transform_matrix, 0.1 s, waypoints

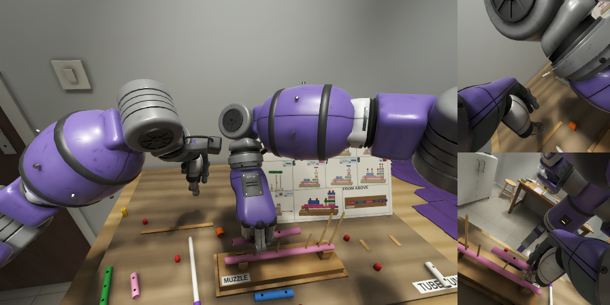R 420 -18 137, -1 -4 -100, -97 -23 2, 8, tips 14 34 124, 24 57 126, 6 58 125, -11 43 56. L 502 122 186, 0 0 -100, -100 1 0, 27, tips 15 -26 124, 23 -68 126, 6 -68 125, -10 -40 66. Base. Head 7 30. Camera 193 11 456, 86 11 -50, 13 -99 0
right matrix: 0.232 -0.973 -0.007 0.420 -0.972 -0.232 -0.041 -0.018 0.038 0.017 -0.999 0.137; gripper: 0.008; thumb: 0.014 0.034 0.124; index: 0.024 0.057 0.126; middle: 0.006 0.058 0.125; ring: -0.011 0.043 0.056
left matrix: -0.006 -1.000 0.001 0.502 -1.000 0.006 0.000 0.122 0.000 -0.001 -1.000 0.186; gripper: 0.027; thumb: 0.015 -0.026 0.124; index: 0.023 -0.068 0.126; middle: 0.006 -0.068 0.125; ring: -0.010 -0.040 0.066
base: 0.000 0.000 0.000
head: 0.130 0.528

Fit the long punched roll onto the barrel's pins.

right matrix: 0.241 -0.970 -0.016 0.420 -0.970 -0.240 -0.043 -0.017 0.038 0.026 -0.999 0.133; gripper: 0.000; thumb: 0.016 0.048 0.119; index: 0.022 0.049 0.123; middle: 0.006 0.053 0.123
left matrix: -0.006 -1.000 0.013 0.502 -1.000 0.006 -0.002 0.122 0.002 -0.013 -1.000 0.186; thumb: 0.015 -0.026 0.125; index: 0.024 -0.067 0.126; middle: 0.006 -0.067 0.125; ring: -0.010 -0.041 0.066
